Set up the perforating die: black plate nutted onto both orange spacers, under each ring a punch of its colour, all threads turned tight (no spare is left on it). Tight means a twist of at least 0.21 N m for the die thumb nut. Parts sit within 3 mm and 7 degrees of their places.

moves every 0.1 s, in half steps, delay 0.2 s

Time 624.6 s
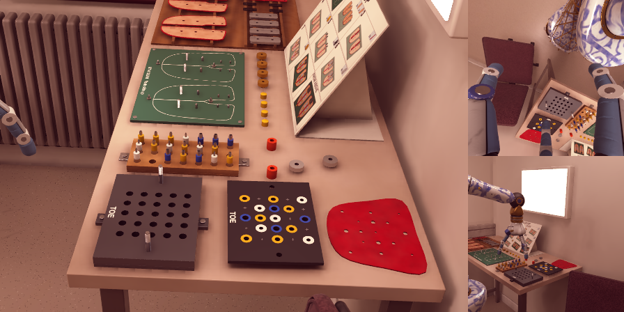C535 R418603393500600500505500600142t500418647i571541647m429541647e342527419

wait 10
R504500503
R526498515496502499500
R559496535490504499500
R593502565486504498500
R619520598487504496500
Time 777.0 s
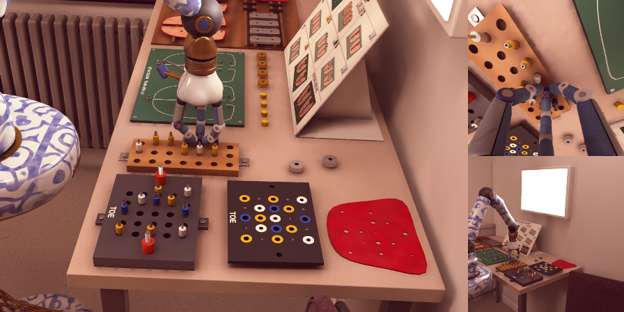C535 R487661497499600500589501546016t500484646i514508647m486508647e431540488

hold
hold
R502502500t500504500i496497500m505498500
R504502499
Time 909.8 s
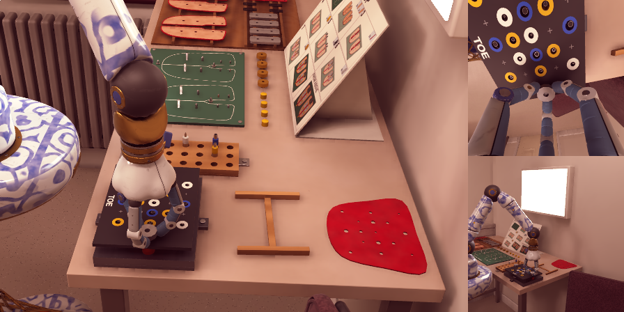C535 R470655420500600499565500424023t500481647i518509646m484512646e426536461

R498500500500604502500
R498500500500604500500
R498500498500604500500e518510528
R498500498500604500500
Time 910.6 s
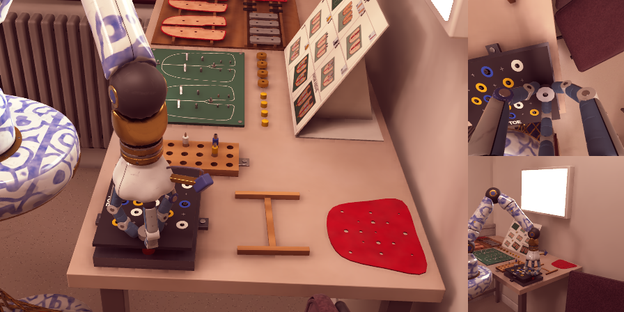C535 R470655420500600500426500433023t500480647i517509646m483511646e433540471

R498500500500604500500
R498500500500604500500t500512495i490494495m511491494
R498500500500596502500
R500500500500560502500
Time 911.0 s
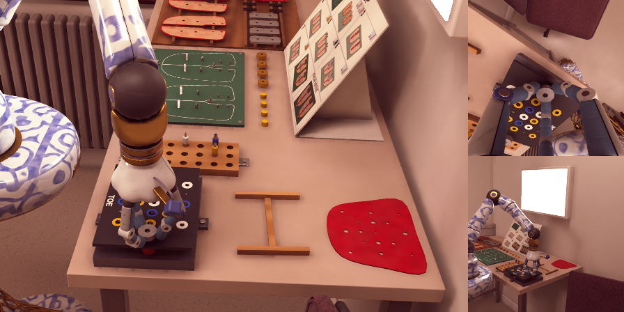C535 R470655420501600501400500504023t500480647i516510646m482510646e438543477

hold
Rt500510495i492494496m509493495
Rt500508496i494495497m507494496
Rt500506497i496496498m505495497
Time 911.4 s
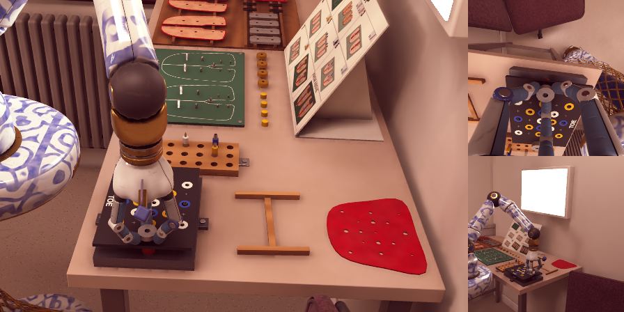C535 R470655420500600501408500539023t500480646i516510646m482511646e441546480

R500500500500494500500t500502499i498499499m502498499
R500500500500486500500t500500501i500501500m500500501
R500500500500466500500t500499500i501501500m499501500
R500500500500442500500t500498500i502500500m499501500
R500500500500414500500t500498500i502500500m498501500
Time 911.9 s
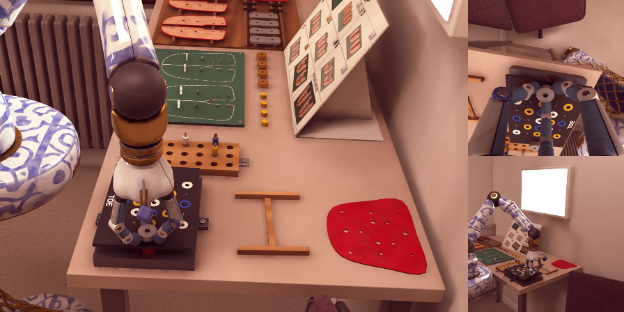C535 R470655420500600501406500535026t500479647i517511646m481511646e440546480

R500498500500394500500t500497500i503501500m497502500
R500498500500386498500t500497500m498501500
R500498500500386498500i502501500
R500500500500386498500i502501500
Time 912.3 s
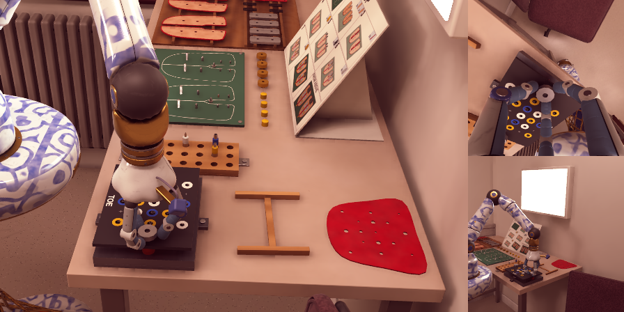C535 R470655420499600500403499476030t500477647i519512646m480512647e437542475

R500500500500384500500m499500500
R500498500500384500500i502500500
R500498500500386500500
R498498500500386500500
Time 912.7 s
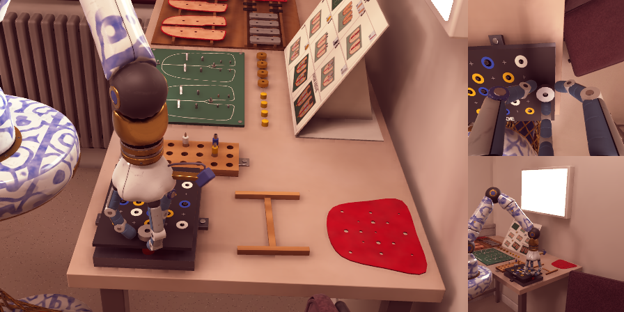C535 R470655420500600500455500411035t500474647i521513646m478513646e431539469

R500500500500384500500
R500500500502384498500
R500500500502386500500
R500498500500384500500
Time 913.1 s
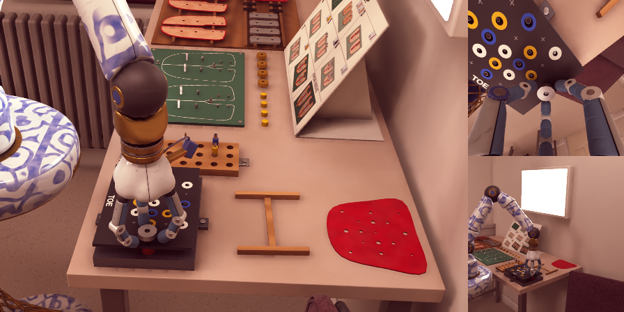C535 R470655420500600499538500408036t500474647i522513646m478513646e427537463

R500498500500384500500
R500500500500384500500
R500500500500386500500
R500500500500386500500
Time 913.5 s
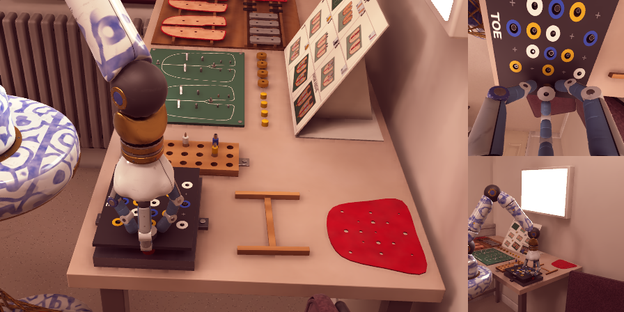C535 R470654420500600500595500469036t500474647i522513646m478513646e424536458

R500500500500384500500
R500500500502384500500e492498487
R500498500502386500500
R500500500500384498500
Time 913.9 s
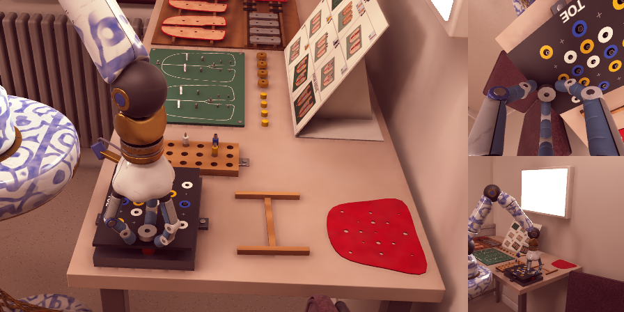C535 R470655420500600499585500552036t500474647i522513646m478513646e421536454

R500500500500384498500
R498500500500386500500
R500498500500384500500
R500498500500384500500
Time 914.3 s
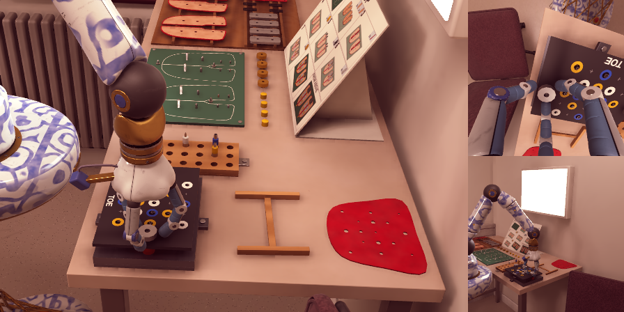C535 R470655420500600500516500599036t500474647i522513646m478513646e419535451

R500500500500392498500
R500500500500432498500
R500500500500476500500
hold
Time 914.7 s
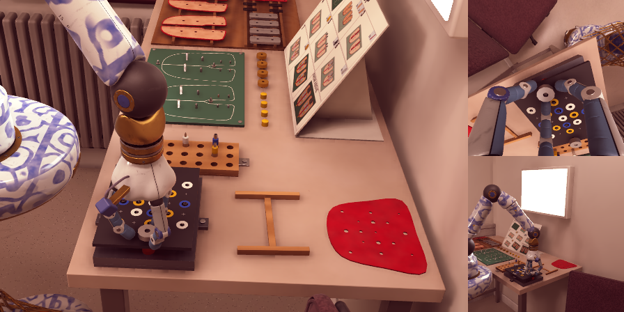C535 R470655420500600500437500578036t500474647i522513646m478513646e417536447

hold
R500500500500504500500t500503500i498499500m502499500
R500500500500510500500t500506500i496498500m504498500
R500500500500522500500
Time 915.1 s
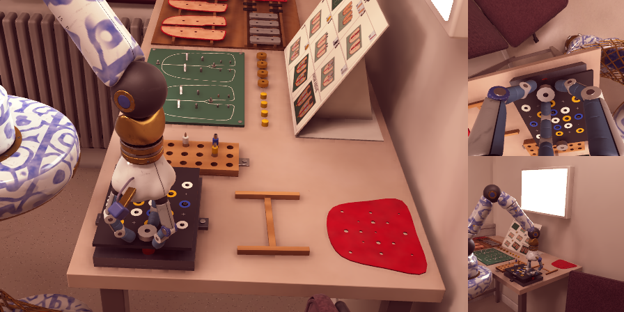C535 R470655420500600500429500571036t500474647i522513646m478513646e417536446

R500498500500536500500t500506500i496498500m504498500
R500498500500556500500t500501499i496498500m504498500
R500500500500576500500i496498500m500499500
R500500500500590500500t500504498i496499498m504497498
